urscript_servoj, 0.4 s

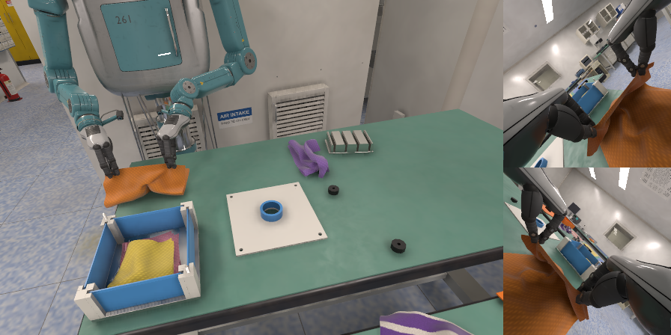R joints -6 20 -27 109 -6 -34 24, 415 -126 82, 35 13 -93, 88 29 37, 0, tips 16 38 126, 23 49 125, 4 48 126. L joints 5 15 -46 102 -26 -44 46, 418 29 80, 35 -12 -93, -89 27 -37, 0, tips 12 -39 125, 17 -50 125, 4 -48 126. Torso joints 435. Base. Camera 1102 175 503, -81 10 -57, 18 98 -8
servoj([-0.1089, 0.3561, -0.4750, 1.8939, -0.1021, -0.5943, 0.4130]) # right
rq_move(255) # right
set_thumb([0.016, 0.038, 0.126]) # right
set_index([0.023, 0.049, 0.125]) # right
set_middle([0.004, 0.048, 0.126]) # right
servoj([0.0863, 0.2598, -0.8076, 1.7716, -0.4492, -0.7599, 0.8103]) # left
rq_move(255) # left
set_thumb([0.012, -0.039, 0.125]) # left
set_index([0.017, -0.050, 0.125]) # left
set_middle([0.004, -0.048, 0.126]) # left
set_torso([0.435])
set_base([0.000, 0.000, 0.0000])

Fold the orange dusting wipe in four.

servoj([-0.2324, 0.3154, -0.4313, 1.8685, -0.2164, -0.4282, 0.4249]) # right
set_thumb([0.017, 0.063, 0.117]) # right
set_index([0.020, 0.036, 0.120]) # right
set_middle([0.005, 0.041, 0.122]) # right
servoj([-0.0158, 0.2468, -0.7994, 1.7449, -0.6593, -0.6659, 0.9293]) # left
set_thumb([0.017, -0.062, 0.117]) # left
set_index([0.019, -0.036, 0.120]) # left
set_middle([0.005, -0.042, 0.122]) # left
